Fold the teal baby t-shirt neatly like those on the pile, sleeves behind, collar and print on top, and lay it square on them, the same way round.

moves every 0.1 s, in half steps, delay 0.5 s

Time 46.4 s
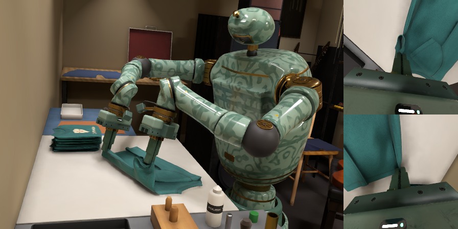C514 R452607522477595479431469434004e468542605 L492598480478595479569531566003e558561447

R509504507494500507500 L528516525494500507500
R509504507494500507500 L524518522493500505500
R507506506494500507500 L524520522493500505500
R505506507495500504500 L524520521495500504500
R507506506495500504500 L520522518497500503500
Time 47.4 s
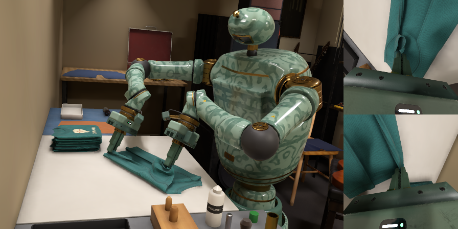C514 R455609525466588468436453439004e468545613 L505605493466588467564547561003e558563448

hold
R501500502498500501500
hold
hold
L500500500498500501500
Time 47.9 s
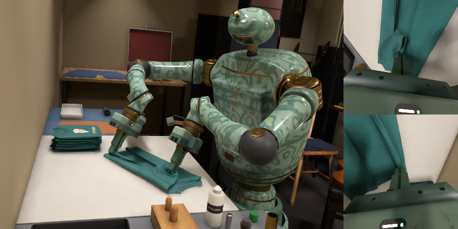C514 R456610526464587466437451440004e468546615 L508610496464587466563549560003e558568449

hold
hold
L503498501
hold
hold
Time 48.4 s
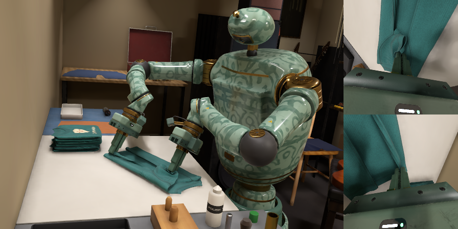C514 R456610526464587466437450440004e468547615 L508611496464587466563549560003e558568450

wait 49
R502498499500500500512 L500498500500500500514
hold
L500498500498500501500
R501496502 L501496502
R503496501
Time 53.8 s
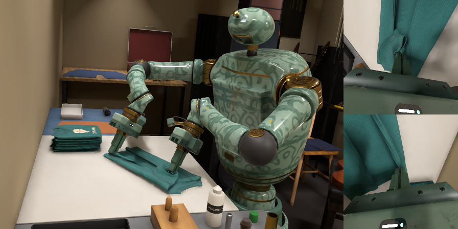C514 R456610526464587466437450440004e468547615 L508611496464587466563550560003e558568450

R503496501 L503496503
R505496502502500499500 L506494504502500499500
R507494506503500497500 L507492506505500496500
R510494509506500493500 L510492509506500493500
R511492511509500490500 L511492511507500491500
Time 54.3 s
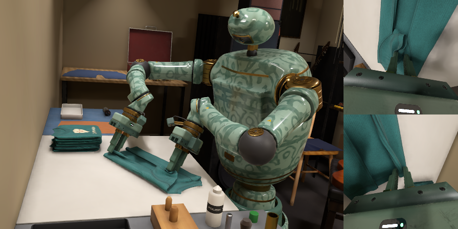C514 R457610526464587466437450440016e468546615 L508610496464586465563550559017e558567450

R513492510511500489500 L513490512511500489500
R513490512511500489500 L514490514513500488500
R516488513512500487500 L514488514512500487500
R517486515513500484500 L513486512514500486500
R516484513514500486500 L509484507514500486500
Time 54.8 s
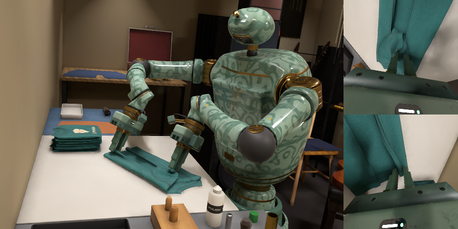C514 R458609527468590469435455438016e468544615 L510608498468589468565545561017e557565450

R516480508512500487500 L507482501512500487500
R516474507510500487500 L508476499510500487500
R516472507511500489500 L507472497511500489500
R515468505511500489500 L508470494511500489500
R513468501511500489500 L510472492509500490500
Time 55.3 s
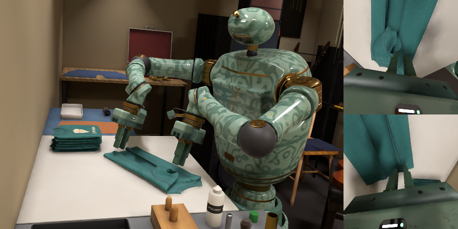C514 R462606531479596480431471434016e468540613 L513605501479596479569530566017e557562448

R511478500 L507482495506500493500e506494493
R504492500 L502492499
hold
hold
hold
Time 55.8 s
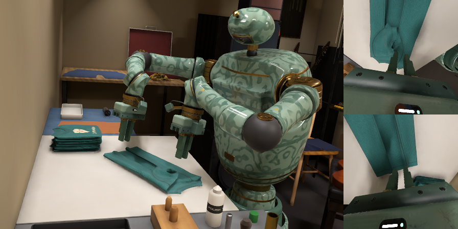C514 R466598532489599489429485432016e468535610 L515598500489599489571516568017e558556445

hold
L485502485502500499500
L470506469503500497500
L467510462505500496500
L468512465505500496500
L473512472505500496500
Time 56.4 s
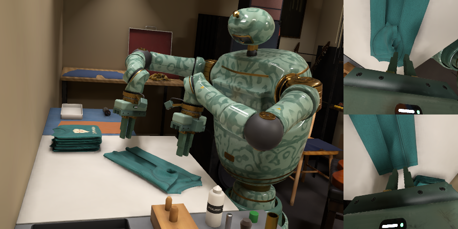C514 R466597532490599490429486431016e468534610 L515598500490599490572514568017e559556445

L476512478503500497500
L480516482505500496500
L484518487505500496500e501524508
L487520488505500496500
L489522489505500496500
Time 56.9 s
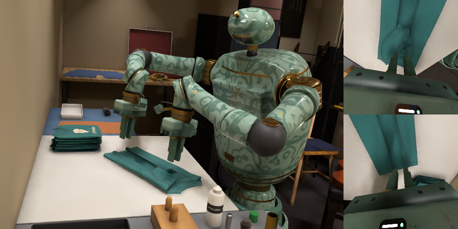C514 R466597532490599490429486431016e468534610 L507600491494600494572508569017e561560445

L492522492503500497500
L494520496501500497500
L499518503
L505514507
L509512511
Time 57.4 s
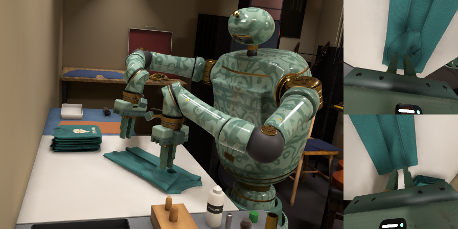C514 R466597532490599490429486431016e468534610 L503606487499600499572502569017e561565447

L512512514
L513508516
L513504516
L513502516
L514502518
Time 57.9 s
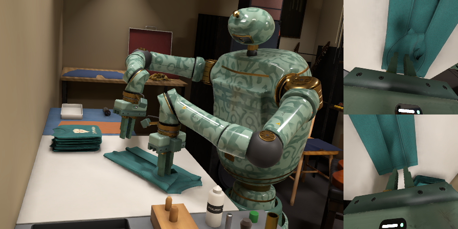C514 R466598532490599490429486431016e468534610 L503610487500600499572500569017e561568448

L514502518
L514500518
L515498520
L515498520e499508503
L514500518e500508504
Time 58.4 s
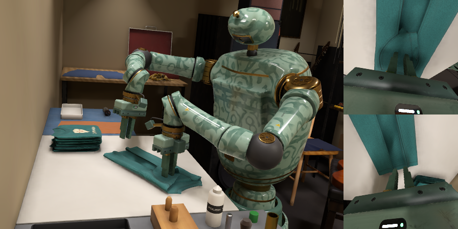C514 R466598532490599490429486431016e468534610 L506612492500600499572501569017e562569448

L514500518
L514498518
L514500518
L512500514
L512496514
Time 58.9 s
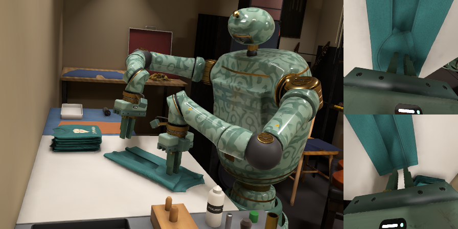C514 R466598532490599490429486431016e468534610 L510612497500600499572501569017e561570448

L513490512
L513486512
L509484507
L505480502
L504478498
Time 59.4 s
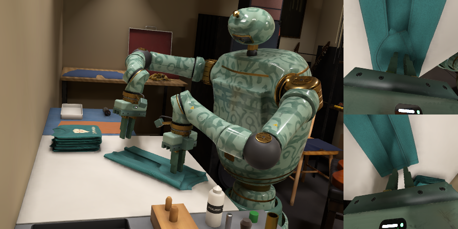C514 R466598532490599490429486431016e468534610 L513612501500600499572501569017e561569449

L504476494
L504472488
L502470484
L501468482
L501468480
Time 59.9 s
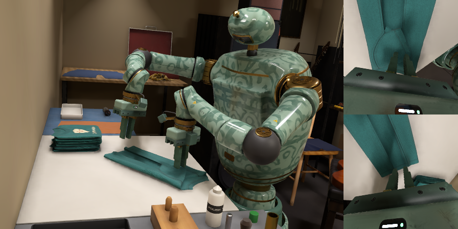C514 R466598532490599490429486431016e468534610 L515608503500600499572501569017e560565448

L501478487e506492493
Le503502497
hold
hold
R507496501499504498516 L500498496502504499516
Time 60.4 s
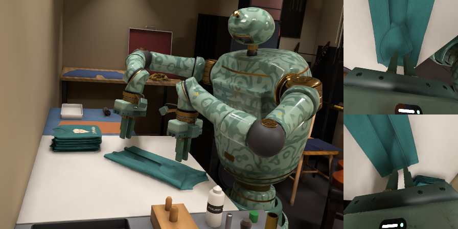C514 R466598532490599490429486431016e468534610 L515600498500600500572501569017e561559444

R516498502499510498500 L500498489502510499500
R524498501497514499500 L497498482501514497500
R532498500497518497500 L497498477503518497500
R540498498497524497500 L497498471505524496500
R547498498497528497500 L495498467506528498500
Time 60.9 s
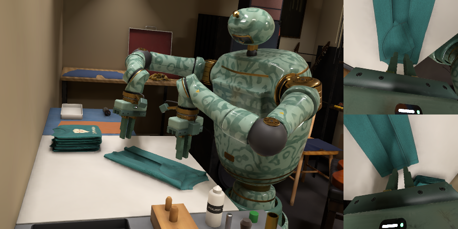C514 R467597532490599490428486432027e468534610 L515599497500600500573500568032e561559444

R550498497496530495500 L494498466504530498500
R552498496494532496500 L494498466504532498500
R551498492494532496500 L495498467504532498500
R552498489495530498500 L496498469504530498500
R551500488497530497500 L497498473504530498500
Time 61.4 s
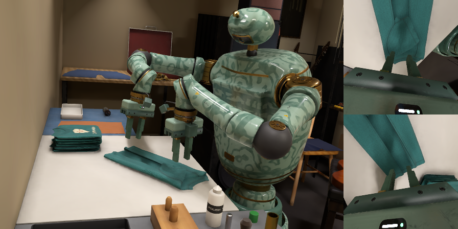C514 R476597532490599489416486448032e468535609 L514598491503600504585496553033e565561442

R551498488497530497500 L499498477506530498500
R549498487495528498500 L500500478504530500500
R548500485495528498500 L502500484505530502500e509502496
R546500481497528497500 L502498488505528502500e508494494
R544500480497528499500 L503498492505528502500e506492493
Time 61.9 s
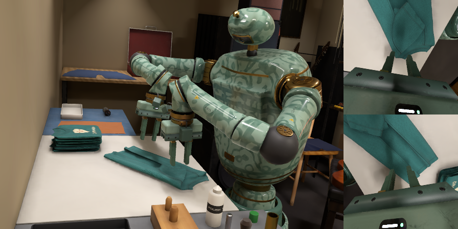C514 R489597530491599487404487474032e469538605 L513598482506600507596492527033e568563441

R543502478497526499500 L504500494505528502500
R545502477497526499500 L503502497505526502500
R544504475497526499500 L503504497505526502500
R543506474496526502500 L506506498506526504500
R544508471496526502500 L503508497507526506500
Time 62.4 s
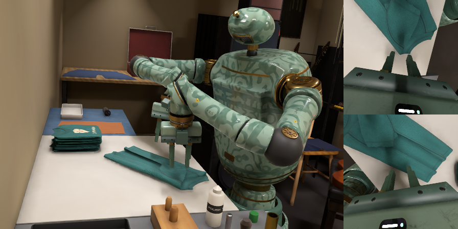C514 R501597526489598486401489501032e470540596 L513598478507599510600493499033e570563440

R544510469496526502500 L504510498507526506500
R543512467496524502500 L504510498504526505500e511508500
R542512465496524502500 L504510500505526507500e513508499
R544514465499524503500 L505512502507524506500
R543516463499524503500 L507514501507524506500
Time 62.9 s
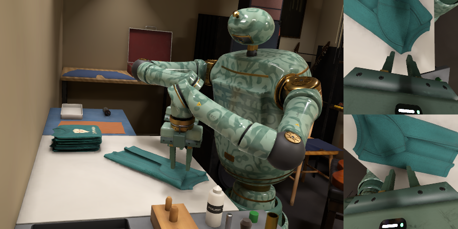C514 R513598519486598487404490525032e474543582 L514600477507599514597497475033e572567440

R540516462497522503500 L504514500508522508500
R537514463497520503500e538498450 L505514502508520508500
R532512467499518503500e536494457 L506512504507518506500
R526510470499514503500 L506510504504516505500
R521508476499510503500 L503508503503512503500
